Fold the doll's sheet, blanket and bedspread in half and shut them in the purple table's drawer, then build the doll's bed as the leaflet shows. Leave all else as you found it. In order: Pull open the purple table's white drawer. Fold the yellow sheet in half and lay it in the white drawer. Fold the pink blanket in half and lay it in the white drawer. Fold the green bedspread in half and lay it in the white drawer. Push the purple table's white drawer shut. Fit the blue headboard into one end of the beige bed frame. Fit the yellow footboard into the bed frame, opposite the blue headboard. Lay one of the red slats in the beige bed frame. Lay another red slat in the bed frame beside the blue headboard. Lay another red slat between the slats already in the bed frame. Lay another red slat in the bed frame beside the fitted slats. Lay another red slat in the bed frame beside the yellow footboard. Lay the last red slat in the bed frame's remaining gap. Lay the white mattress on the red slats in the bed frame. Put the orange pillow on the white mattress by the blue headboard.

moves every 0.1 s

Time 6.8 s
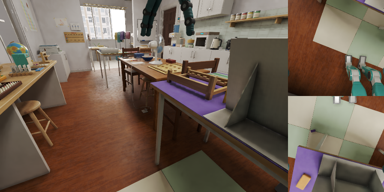C526 R570472249501600500429500570126t500425646i512574647m488574647e608443192 L519493347500600501570500429126t500575645i512426647m488426647e447456339 E546526

hold
hold
hold
L500498495
L500496490e498494499
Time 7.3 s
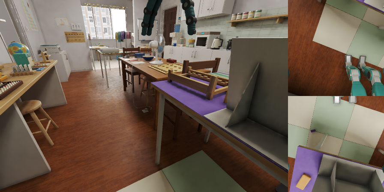C526 R570472248501600500429500570126t500425646i512574647m488574647e608443191 L519492346500600500570500428126t500575645i512426647m488426647e448456339 E546526

L501492481e497486498
L501490473e497480497
L502489467e500484497
L502488466
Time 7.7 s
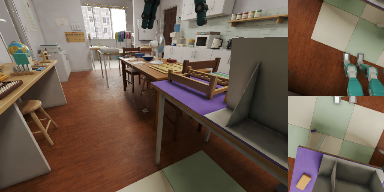C526 R570472248501600500429500570126t500425646i512574647m488574647e609443192 L520488334500600501570500428126t500575645i512426647m488426647e447449338 E546526

L502487465
L501489465499500500500
L501488465
L502487466e509485496
